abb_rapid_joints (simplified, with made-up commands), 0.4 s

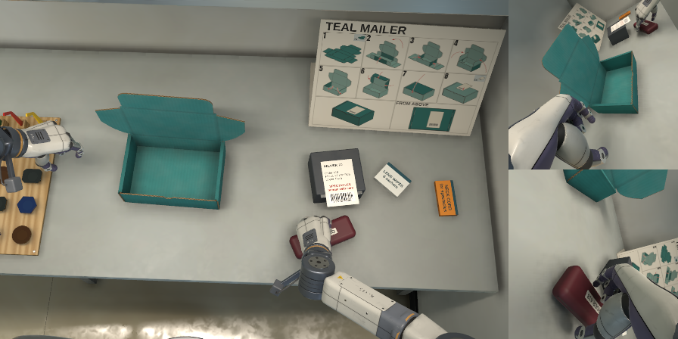R joints 43 79 -85 126 4 -52 51, 430 -364 847, 19 -42 -89, 91 41 -1, 48, tips 15 3 125, 16 90 125, 6 43 74, -10 40 66, -22 39 60. L joints 72 60 -75 102 95 -57 -21, 546 219 1003, -1 -1 -100, -53 85 0, 29, tips 15 -17 124, 15 -77 125, 6 -44 74, -10 -40 66, -22 -39 59. Torso joints 744. Base. Camera 104 -216 2201, 34 1 -94, 4 -100 0
T_ROB_R: MoveAbsJ [42.9,79.0,-85.5,125.6,3.6,-51.9,50.7], v10, fine, tool0;
T_ROB_R: g_MoveTo 48.4;
T_ROB_R: Set_thumb [15.1,3.3,124.6];
T_ROB_R: Set_index [15.5,90.0,125.2];
T_ROB_R: Set_middle [6.2,43.4,74.1];
T_ROB_R: Set_ring [-9.7,40.2,65.7];
T_ROB_R: Set_little [-21.6,38.7,59.6];
T_ROB_L: MoveAbsJ [72.2,60.1,-74.7,101.7,94.8,-56.6,-21.1], v10, fine, tool0;
T_ROB_L: g_MoveTo 28.5;
T_ROB_L: Set_thumb [15.4,-16.7,124.4];
T_ROB_L: Set_index [15.1,-76.8,125.1];
T_ROB_L: Set_middle [6.1,-43.6,74.2];
T_ROB_L: Set_ring [-10.0,-40.2,65.8];
T_ROB_L: Set_little [-21.7,-39.0,59.3];
Set_torso [744.2];
Set_base [0.0,0.0,0.0];

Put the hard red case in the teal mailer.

T_ROB_R: MoveAbsJ [42.1,78.6,-85.6,123.8,2.4,-50.4,51.5], v30, fine, tool0;
T_ROB_R: g_MoveTo 46.1;
T_ROB_R: Set_thumb [15.1,8.8,124.6];
T_ROB_R: Set_index [15.6,83.6,125.2];
T_ROB_R: Set_middle [6.2,43.4,74.0];
T_ROB_R: Set_ring [-9.8,40.1,65.7];
T_ROB_R: Set_little [-21.1,39.2,59.2];
T_ROB_L: g_MoveTo 28.7;
T_ROB_L: Set_thumb [15.5,-16.7,124.4];
T_ROB_L: Set_index [15.0,-76.7,125.1];
T_ROB_L: Set_middle [6.1,-43.7,74.3];
T_ROB_L: Set_ring [-10.0,-40.2,65.9];
T_ROB_L: Set_little [-21.1,-38.9,58.7];
